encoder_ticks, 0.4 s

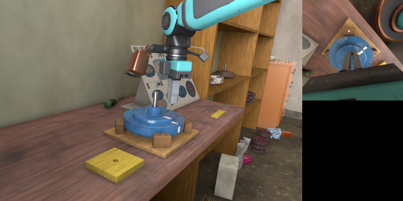R joints 31 -7 111 0 75 -87, 504 -269 120, 0 -1 -100, -83 56 -1, 7. Camera 182 353 297, 52 -81 -26, -83 -55 7
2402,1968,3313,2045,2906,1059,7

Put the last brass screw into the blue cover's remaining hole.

2294,1934,3345,2045,2913,939,0
